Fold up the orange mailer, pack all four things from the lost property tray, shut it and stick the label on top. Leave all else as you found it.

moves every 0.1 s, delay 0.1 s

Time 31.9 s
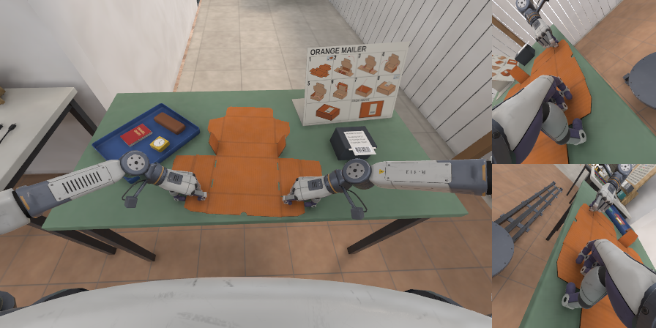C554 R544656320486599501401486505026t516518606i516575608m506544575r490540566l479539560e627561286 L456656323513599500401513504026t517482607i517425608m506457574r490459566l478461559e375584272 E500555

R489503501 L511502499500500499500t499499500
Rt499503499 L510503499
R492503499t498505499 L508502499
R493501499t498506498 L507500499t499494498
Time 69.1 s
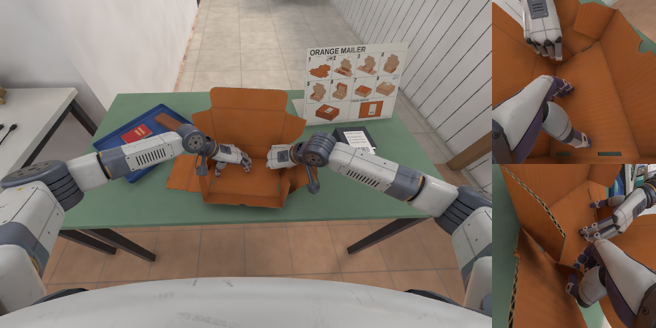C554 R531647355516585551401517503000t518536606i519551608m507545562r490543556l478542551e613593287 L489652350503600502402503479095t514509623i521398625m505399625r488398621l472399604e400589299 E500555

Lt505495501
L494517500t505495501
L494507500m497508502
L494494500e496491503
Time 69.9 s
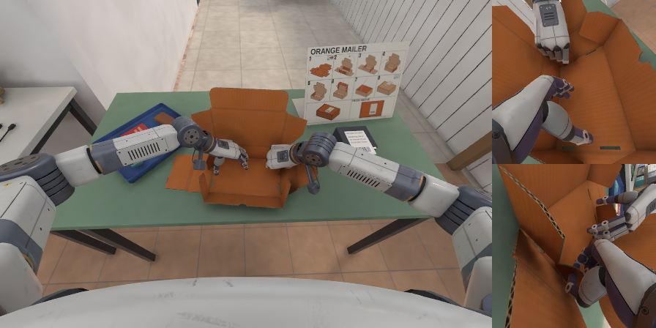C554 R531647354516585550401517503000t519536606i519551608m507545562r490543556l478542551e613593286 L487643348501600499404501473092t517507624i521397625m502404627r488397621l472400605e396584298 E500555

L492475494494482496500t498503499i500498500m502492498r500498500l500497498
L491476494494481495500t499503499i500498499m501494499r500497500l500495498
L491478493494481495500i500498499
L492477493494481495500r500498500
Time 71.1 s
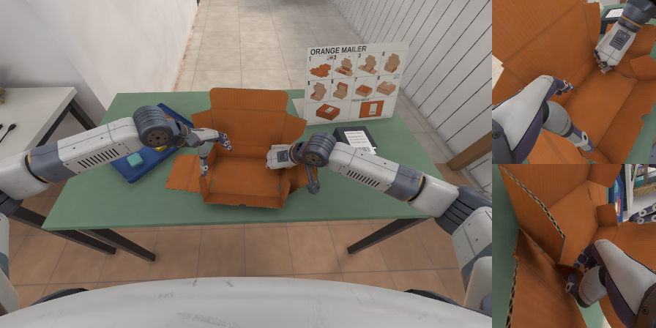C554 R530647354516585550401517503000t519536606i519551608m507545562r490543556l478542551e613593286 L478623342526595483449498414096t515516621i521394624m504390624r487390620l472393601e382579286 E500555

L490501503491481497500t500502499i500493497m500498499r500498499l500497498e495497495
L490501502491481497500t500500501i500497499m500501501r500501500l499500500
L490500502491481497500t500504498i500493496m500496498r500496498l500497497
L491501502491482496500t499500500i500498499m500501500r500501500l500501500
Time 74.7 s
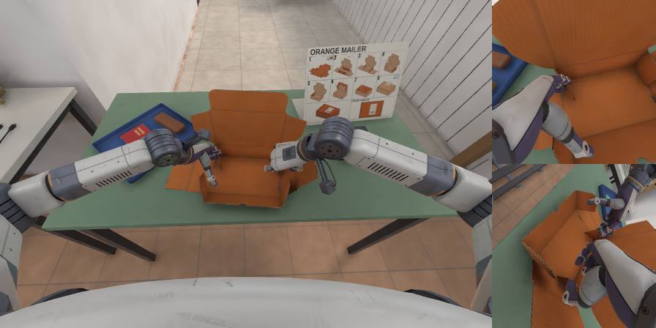C554 R531629334518594530402517505020t517523606i517571608m507544572r490541564l479538557e618585286 L477638343547586481503477403096t515521618i524382618m503387621r487384617l471388596e384588283 E500555

R505513477488503500500l500500502 Lm508495498
R505522492t500501500i500499500r500499501l500500502 Li488508502m508494498
R505527502t500503499i501496499m500500499r500500499l500501500
R504525504t500501500i500499500m500500501r500500501l501501500 Li487508502m509493498
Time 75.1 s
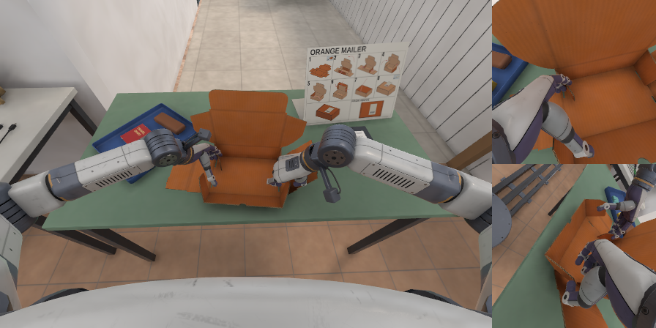C554 R533636326518597516402518506018t517523606i517570608m507544574r490540565l478539559e620586282 L476638343547586481503477403096t515521618i523384618m502387621r487384617l471388596e384588283 E500555

R503515504
R501506502
Li487509503m510492498
Rt501504500i501495500
Li486510503m511491497
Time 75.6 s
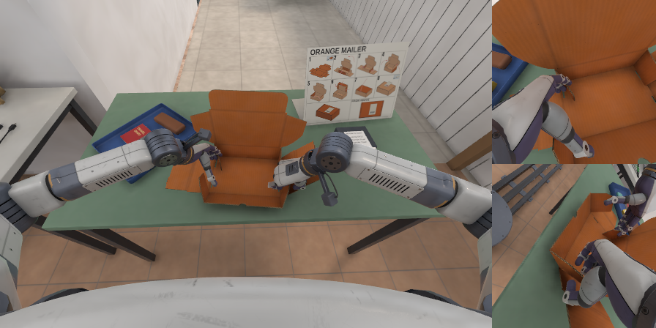C554 R534640326518597516402518506018t517524606i517570608m507544575r490540566l479539559e620588281 L476638343547586481503477403096t515521618i523383618m502387621r487384617l471388596e384588283 E500555

Rt500504500i500495500
Ri500495500 Li486511503m512491497
Rt500502500i501495500 Li486512503
Rt500502500i501495500 Li485512503m512490496
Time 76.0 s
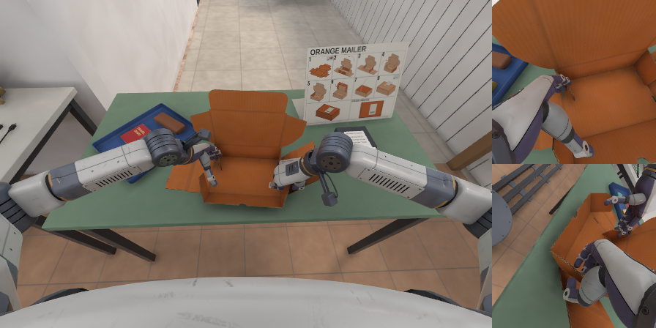C554 R534640326518597516402518506010t517528606i518563608m507544575r490540566l479539559e620588281 L476638343547586481503477403096t515521618i523383618m502387621r487384617l471388596e384588283 E500555

Rt500503500i500495500 Li485513503m513490496
Rt500504500i500495500 Lm513489496
Rt500504500i500495500 Li485513503m514489496
Rt500504500i501495500
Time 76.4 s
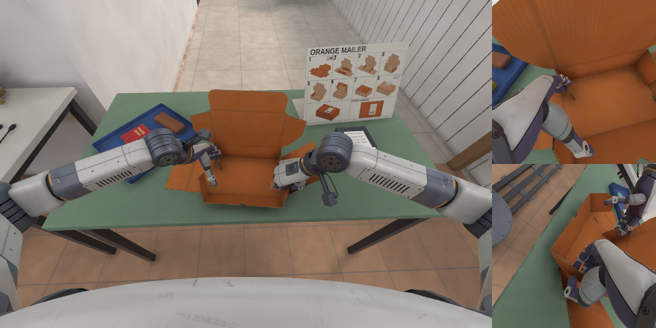C554 R534640326518597516402518506003t517532606i518556608m507544575r490540566l479539559e620587281 L476638343547586481503477403096t515521618i523384619m502387621r487384617l471388596e384588283 E500555

Rt500504500i501495500 Li484513503m515488495
Rt500499499i500499499
Rt501504497i501495496m500500498r500500498l500500499 Lm515487495
Rt501508495i502492494m500500497r500500497l500500497 Li484514503m516487495
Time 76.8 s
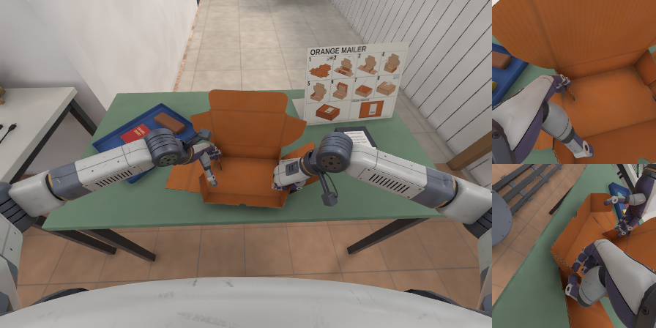C554 R534640326518597516402518506000t517534607i519554608m507544575r490540566l479539559e620588281 L476638343547586481503477403096t515521618i523384618m502387621r487384617l471388596e384588283 E500555

R498501504497501500500t501511495i502490494m500500497r500500497 Li483514503m516487494
R496502514492502501500t500510495m500500497r500500497l501500497 Li483515503m517486494
R494503523487502501500t500510495i501489493m500500497r500500497
R493506527485502501500i502489493m500500497r500500497l501501498
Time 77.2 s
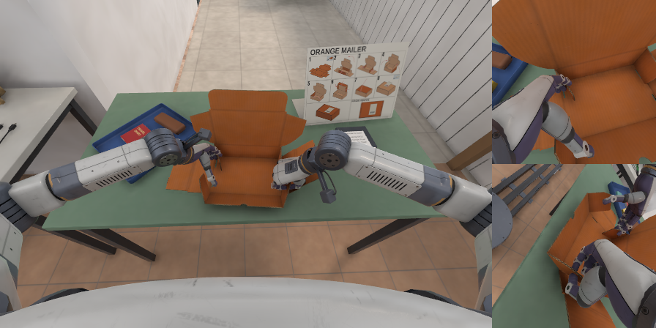C554 R533640329518598510402517507000t518537605i520553608m507544570r490540562l479540556e617588285 L476638343547586481503476403096t515521618i523384619m502387621r487384617l471388596e384588284 E500555

R493509526484502501500i502490494m500500497r500500497l500500498 Lm518486494
R495513524484503501500 Li482515503
R497516522485503501500i502492495m500500497r500501497l500500498 Li482516503m519485493
R499519518488503500500
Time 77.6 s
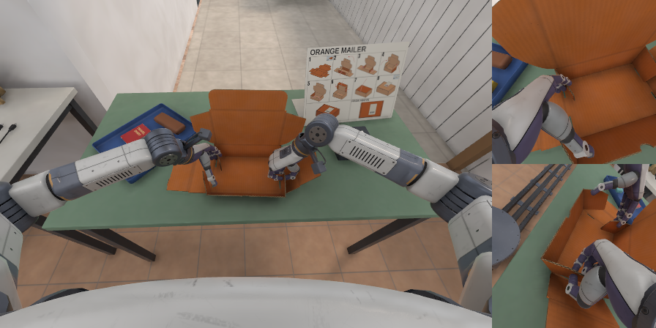C554 R531643338516598488402517506000t518535605i520550606m507545568r490540559l479540553e608590294 L476638343547586481503476403096t515521618i523384619m502387621r487384617l471388596e384588284 E500555

R500518512492502500500 Lm520485493
R500514506496501500500i502493497m500500497r500501499l500501499 Li481516503m520484493
hold
Li481517503m521484492
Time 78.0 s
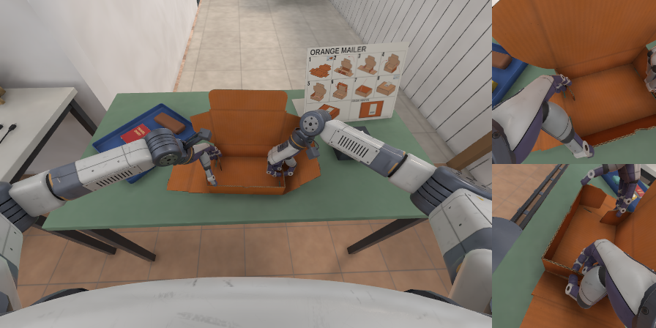C554 R530647342515596478402517506000t518535605i520550606m506547567r490542557l479541552e603592296 L476638343547586481503476403096t515521618i523385619m502387621r487384617l471388596e384588284 E500555

Rt501511495i501494497r499501499l500501499
Rt502513494i502493496 Lm522483492
R500507502t502517491i502489493
R500509507r500501500 Lm522483491
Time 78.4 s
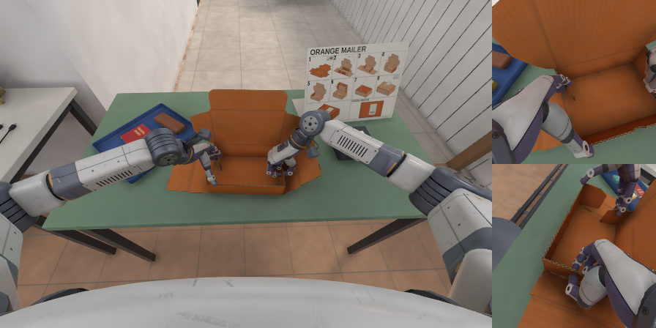C554 R530647342515596478402517506000t517535606i520549606m506547566r490542556l478542551e603592296 L476638343547586481503476403096t515521618i523385619m502387621r487384617l471388596e384588284 E500555

R500509508t503517491 Lm523483491
R500507506t503517490
Ri502489492m500499499 Li482518504m524483491
hold
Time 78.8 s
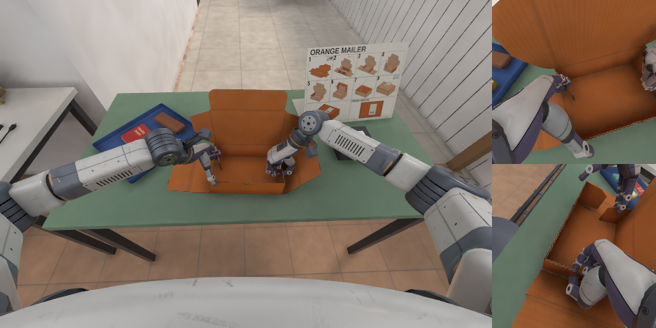C554 R530648344515596478402517506000t517535606i520550607m506547565r490543556l478542550e602592297 L476638343547586481503476403096t515521618i523384618m502386620r487384617l471388596e384588284 E500555

Li482519504m524483491
R501504502 L500508499501500498500
L500511498507500498500i482520504m524482491e496504491
L500515497512499499500
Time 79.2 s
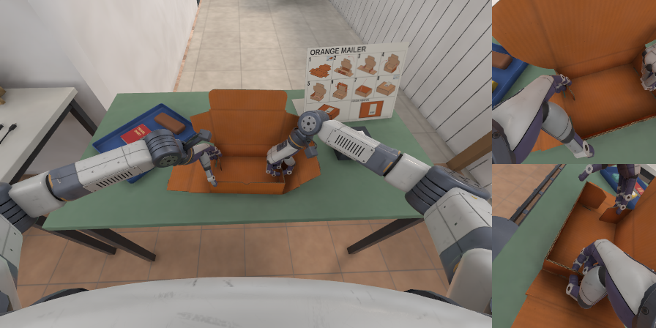C554 R530648344515597479402517506000t517535606i520550607m506547565r490543556l478542550e602592297 L476639343547587484503481402096t515521618i523384618m502386621r487384617l471388596e384588283 E500555

L502516497513496499500m524481490
L505516497512493499500i482521505
L508516497509488499500
L510515498507485499500i481522505m524478489
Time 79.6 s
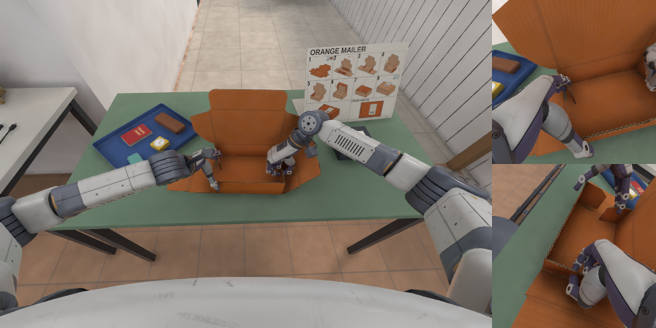C554 R530648344515596479402517506000t517535606i520550607m506547565r490543556l478542550e602592297 L478642343546589505512499401096t515521618i524382618m503388620r487384617l471388596e385595277 E500555

L511516498506483499500i481524505m524478489
L511515499505485499500m524479490
Lm524491494
L506505501500498498500t500498501i497496499m506512507r500501500l500501501
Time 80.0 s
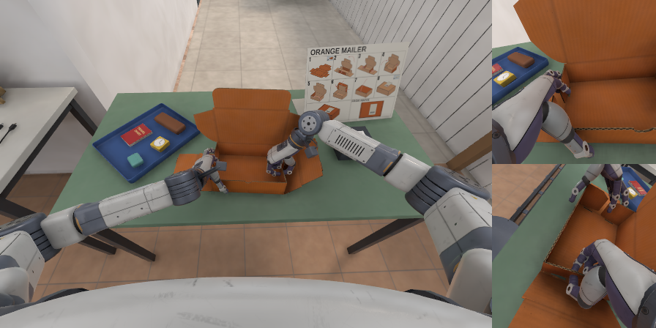C554 R531648344515596478402517506000t517535606i520550607m506547564r490543556l478542550e602592297 L481646343543588521531507405096t515521618i511405624m517358606r487384617l472388596e392605274 E500555

L503501499t501500500i498487496m497520511r500500499l500500501
Li499484495m495524513
Rt504517490m500498499 Lt500500499i501485494m497526512r500499500
Lt501500500i502486495m501526511
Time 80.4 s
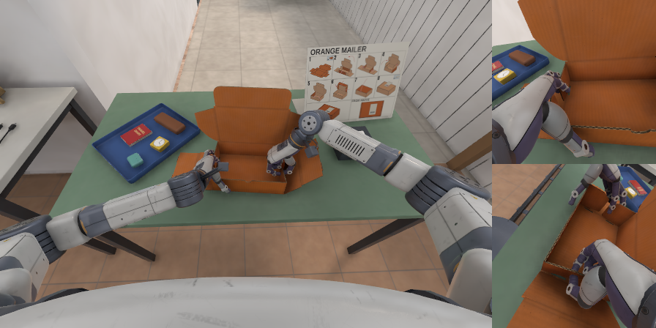C554 R531649344515596478402517506000t517535606i520550607m506547564r490543556l478542550e602592297 L481645343544587522532507406096t516521618i512394621m508366612r487384616l471388597e392605274 E500555

Lt499500500i502487495m501527511
L502501499497502500500i502488495m501529511
L502498499490501500500i502489495m501532510
Rt505518490i502489493 L503494500484501500500i503490495m502531508e502487519
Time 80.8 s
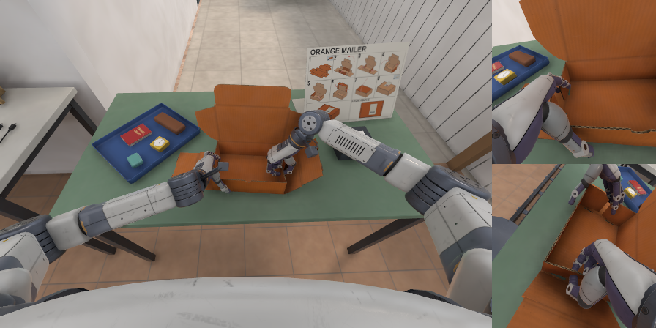C554 R531649344515596478402517506000t517535606i520550607m506546563r490543556l478542550e602592297 L481645343543588519532505405096t515521618i519387620m503375617r487384617l471388597e392605275 E500555

L503493500480501500500i503490494m504531506e503484524
Rt505518489 L502493500479502500500m505528505
L500493500478502500500t501500500i498490494m505526504
L500494500480501500500i495490495m506524504
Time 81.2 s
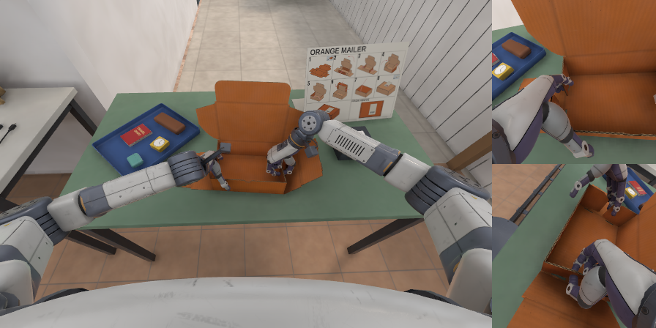C554 R530648344515596478402517506000t517535606i520550607m506546563r490543556l478542550e602592297 L481642342542591497531482407096t515521618i528386619m501386620r487384617l471388597e394599284 E500555

L500497500i492490495
L500501500493500499500i490491495m507521503
Lt499500500i489493496m507520503
Li488494496m508519503
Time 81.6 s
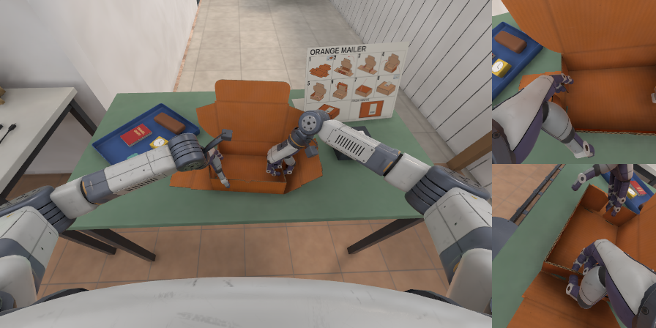C554 R530648344515596478402517506000t517535606i520550607m506546563r490543556l478542550e602592297 L481640342541591487531473409096t516521618i529384618m501388621r487384617l471388597e395598287 E500555

Li487494496
R503498497503500499500t505516491i502491495 Li486494496m509518503
R508492493506499499500t505515491i502492495 Li485494496
R511487489509498498500t505514492i502493496 Li484495496m510517503
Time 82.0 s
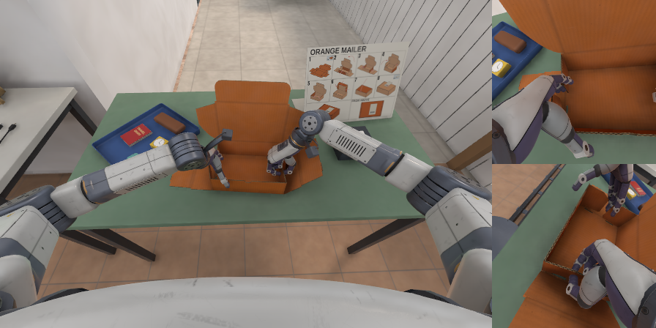C554 R532647343515597481402517506000t518535606i519550607m506545563r490543556l478542550e604591295 L481640341540591487531473409096t515521618i527384619m501388621r487384617l471388597e395598287 E500555

R511485486510498498500
R508487483512498498500t502513493i501494497 Li483496496m511516503
R505490481513498499500t501511494 Li485495496m511516502
R503494484511498499500t500505497i500497498 Li484495495m512515502
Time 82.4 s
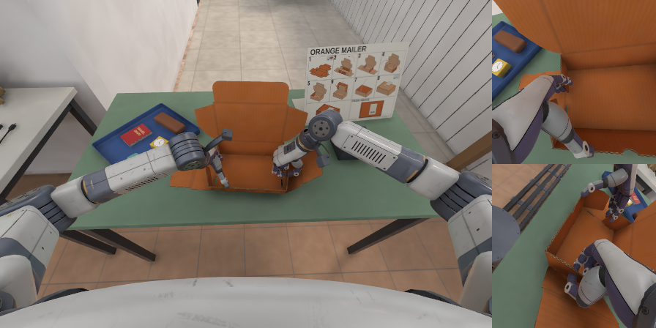C554 R535641338517599497402517506000t520536606i519551608m506545563r490543556l478542550e613589289 L481640341540591487531473409096t515521618i525385619m500388621r487384617l471388597e395598287 E500555

R502498491t499499500i500499500
Rt499496501i500501500 Li483495495m513514502
R500502499t500495501i500503500 Li482495496
Rt498488499i498517499m500500502r500499502l500499501 Li482495495m514513501
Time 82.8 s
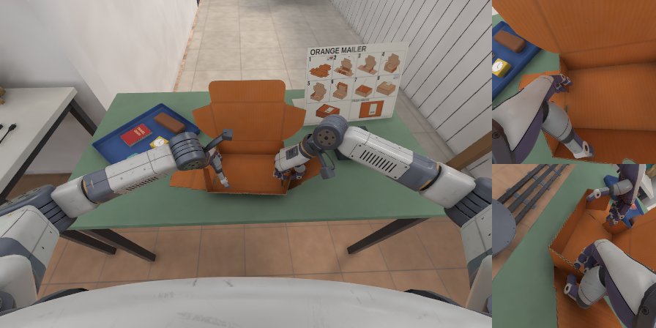C554 R535641336517598502402517506002t519532607i519553608m506545563r490543556l478542550e615588287 L481640341540591486531473409096t515521618i521384618m501388622r487384617l471388597e395598287 E500555

Rt498486499i498517499m500498507r500498506l501498505 Li485498496m514512501
Rt497488500i498511500m500497506r500499504l500498504
R500500500t497491499i499505500m500498506r500497504l500500504 Li487498497m515511501
R499490498501500500500t498494499i500502501m500499506r500498504l500499504 Lm515510500
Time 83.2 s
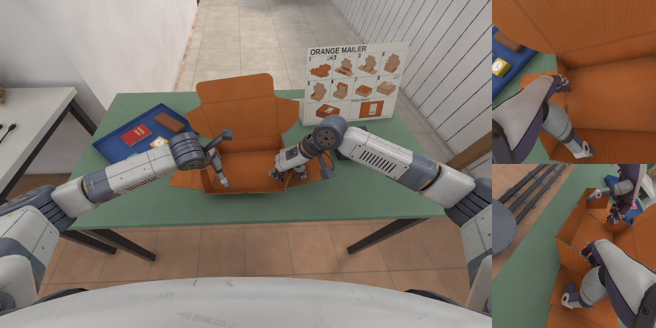C554 R535641336518598502402517506023t516518606i517569607m506543570r490541561l478540555e615588287 L481640341540591486531472409096t515521618i520384618m502388622r487384617l471388597e395598287 E500555

R497477495503499500500t499497499i500500501m500501507r500499505l501499505e505489502 Lm515510500
R496468500505499500500t500503499i500497499m500501503r500501503l501499503 Lm515509500
R497469510508498499500t501507499i501496498m500500498r500501498l501501499 Li488499498m514508500
R499476525510498499500t501501500i500503500m500500499r500500499l500500499 Li488500499m513507500
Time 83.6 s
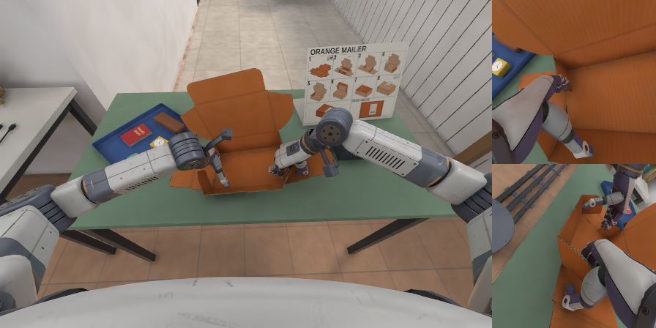C554 R534630336518598508402517506021t516520606i517568607m506543574r490540565l479539559e617584289 L481640342541590486531472409096t515521618i520383618m506389621r487384617l471388597e395598287 E500555

R501483535513498499500t501502500r500500501l500500501 Li488501499m512506500
R501497534515498499500i499504501 Li489501499m512505499
R501511525518497499500 Li489502499m512504499
R501522516519496499500 Lm512503499
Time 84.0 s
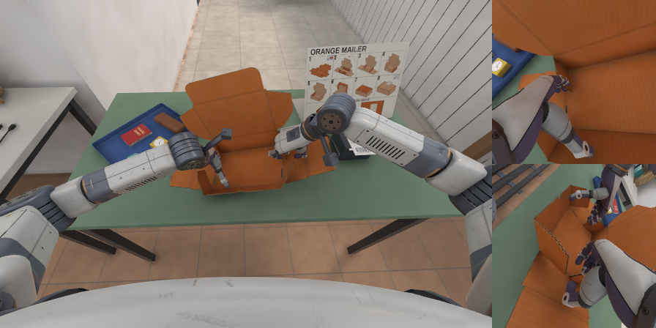C554 R534628349519594527402517506021t517522606i517572608m506543574r490540566l479539560e616583290 L481640341541590486531472409096t515521618i520383618m506389621r487384617l471388597e395598287 E500555

R501527512519496499500t500501500i500499500 Lm512502500
R502528512515497499500t500502500i500498499m500500499 Li490503500m511501500
R503527512509499499500t500504500i501495499m500500497r500500497l500500498
R504527514t500507499i501493498l501500497 Lm511501499
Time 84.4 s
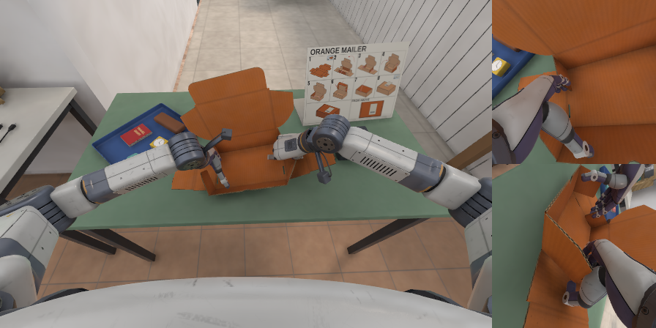C554 R535637354518587546402518506018t517524606i517570607m506543573r490540565l479539559e616588286 L481641341541590486531472409096t515521618i521384618m505388621r487384617l471388597e395598287 E500555

R505527514501500500500t501507498i501494498m500500497r500500497 Li489503500m512501499
R504519510t500498501i499503502m500500503r500500502l500500502 Li489503500m513500499
R503510505t500494502i499505502m500500503l500500502 Li489503500
Rt500493502r500500503
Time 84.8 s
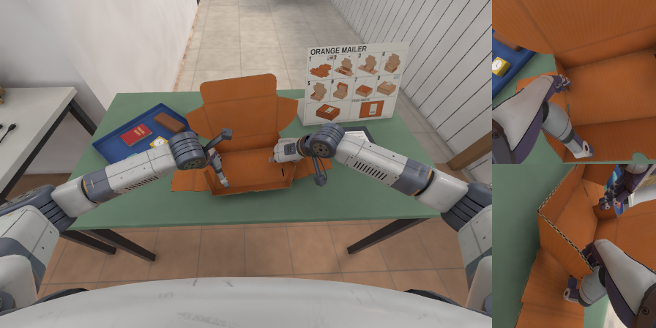C554 R537645358518587546402518506015t517525606i517569608m506543574r490540565l479539559e615591286 L481641341540590485531471410096t515521618i522385619m502387620r487384617l471388597e395598287 E500555

R500501500r500500503l500500501 Lm515500500
Rt500500499
Rt500501499 Li488503500m516500500
Rt500502500
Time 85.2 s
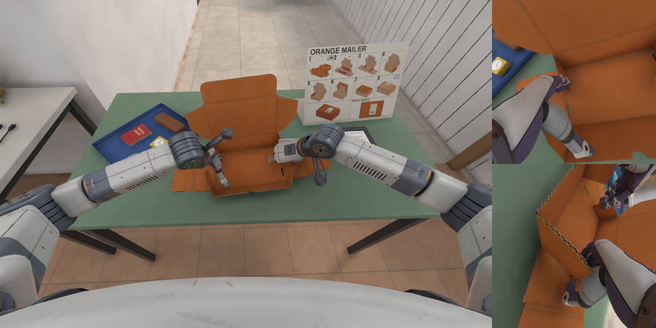C554 R537645358518587547402517506019t517523606i517570608m506543574r490540567l479539560e615591286 L481641341540590485531471410096t515521618i522385619m503386621r487384617l471388597e395598287 E500555

Lm516499499
Rt500501500 Lm517499499
R500501501500499500500t500499500i500501500 Li488504500
R499500506501495500500 Li487504500
R498499511501490500500t500498500i500502500r499501500 Lm518498499
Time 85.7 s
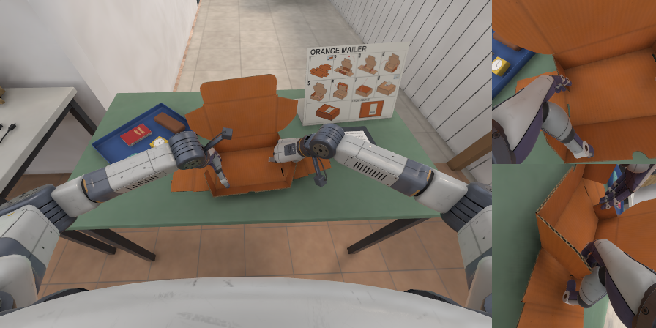C554 R537645358518587547402517506018t517524606i517570608m506543574r490540567l479539560e615591286 L481641341540590485532471410096t515521618i522385619m503386621r487384617l471388597e395598287 E500555

R498498515501487500500 Lm518498498
R498498517501486500500t500497500i500502500
R499498517501485501500 Lm518498498
R498498517501485501500t499498500
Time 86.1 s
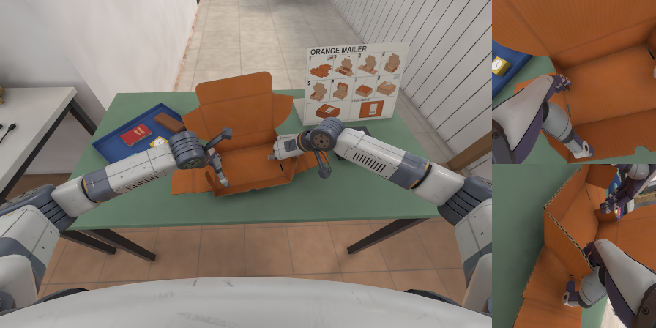C554 R535644364510586550402518489022t517521606i517572608m506543574r489541567l479539560e612588290 L481641341540590485532471410096t515521618i522385619m503386620r487384617l471388597e395598287 E500555

R499499512501490500500 Lm518497498
R499500506501495500500r501499500 Li487505501
Li487506501
hold
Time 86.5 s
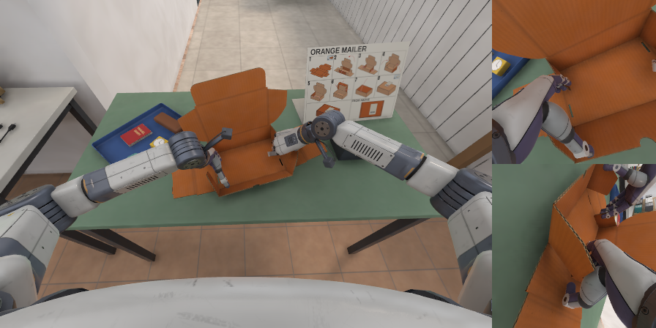C554 R535643368503585552404517477023t516520606i517573608m506543574r490541567l479539560e611588292 L481641341541590485532471410096t515521618i522383618m504386621r487384617l471388597e395598287 E500555

Rr500500499
Rt501501500 Li487507502m518496498
hold
R501500499 Li487508502
R501500498 Lm518495497
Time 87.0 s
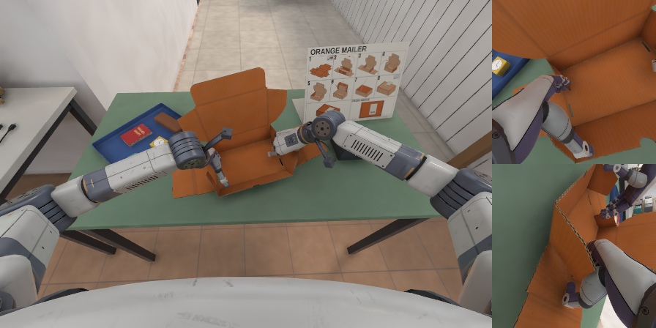C554 R535644368503585552404517477023t517520606i517573608m506543574r490540566l479539560e611588292 L481641341541590485532471410096t515521618i521383618m504386621r487384617l471388597e395598287 E500555

Li487509502
Li487509501
Li487509501m518494496
hold
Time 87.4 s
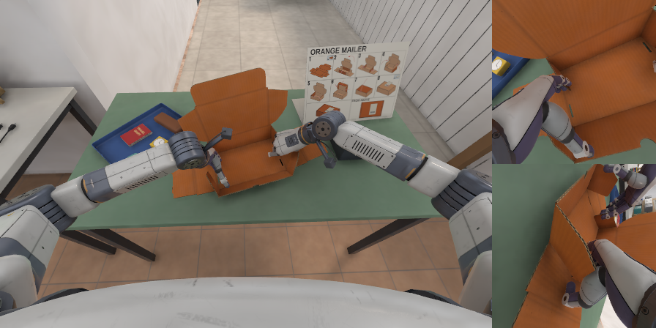C554 R535643367503585552404517477023t517520606i517573608m506543574r490540566l479539560e611588292 L481641341541590485532471410096t515521618i521386619m504386621r487384617l471388597e395598287 E500555

R500501499500501500500
R500501494500503500500 Lm518493496
R500503487500506500500
R500504482500508500500e510499490
R500504481500509500500 Li487506501
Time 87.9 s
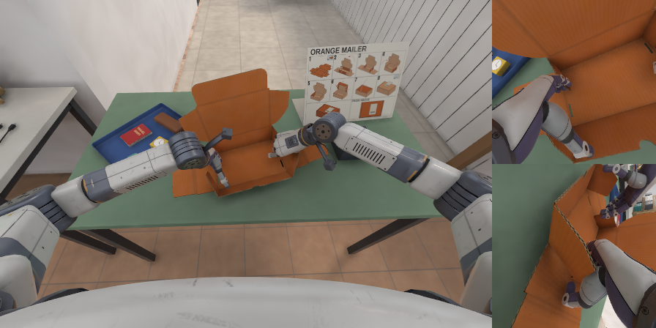C554 R535644364506585552403517482023t517520606i517573608m506543574r490540566l479539560e613588289 L481641341541590485531471410096t515521618i521386619m504386620r487384617l471388597e395598287 E500555

R500505483501509500500 Lm519493496
R500506483500509500500r500500501 Lm519492496
R500508484500508500500t500501499
R499509485500507500500
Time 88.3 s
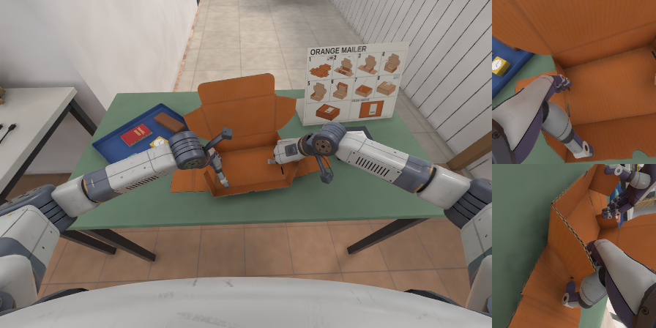C554 R536646357512586550402517494023t517521606i517573608m506543574r490540566l479539560e616589286 L481641341540590485531471410096t515521618i521387619m503385620r487384617l471388597e395598287 E500555

R498510486501507500500 Li487505501
R498509488501507500500 Li489501499m517500498
R499506492t500499501 Li504495499m495506503
Li509494499m487507504
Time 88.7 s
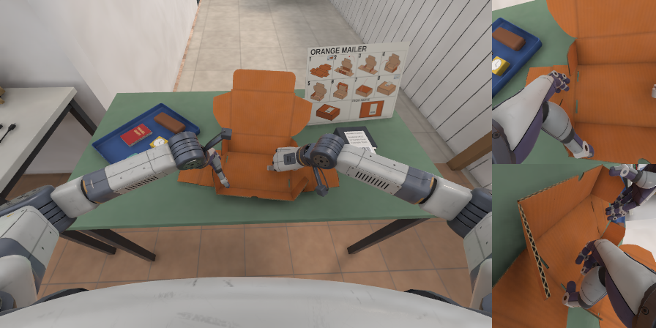C554 R536649352516585550402517502022t517521606i517573608m506543574r490540567l479539560e617591283 L481641341542590485531471410096t515521618i510392620m521377616r487384617l471388597e395598287 E500555

L500500500i509495499m488506503
R500500500 Li506495498m492507503
Li503496498
Lm497502501
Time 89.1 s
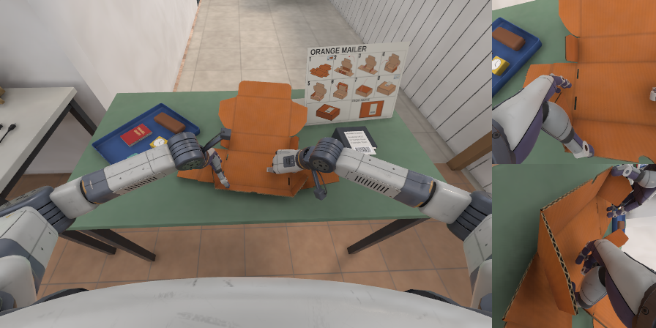C554 R536650351516585550402517503023t517520606i517573608m506543574r490540567l479539560e617592282 L481641341542590486531471410096t515521618i520386619m507384620r487384617l471388597e395598286 E500555

hold
R500499500 L500499500
R498492503 L500490503
R496481505 L501477506
